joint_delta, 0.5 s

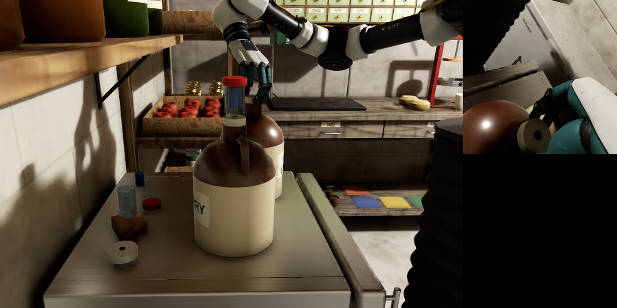R joints 26 69 91 111 -111 -80, 370 -452 257, 6 3 -100, -13 99 2, 33, tips 15 20 124, 25 67 125, 6 67 124, -10 43 56, -22 42 51. Torso joints 416. Base. Camera 797 330 415, -40 -86 -32, -91 42 0

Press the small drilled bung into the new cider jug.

R502501506505497508485t502520496i498492497m500492498r500500500l501499500 B500500500
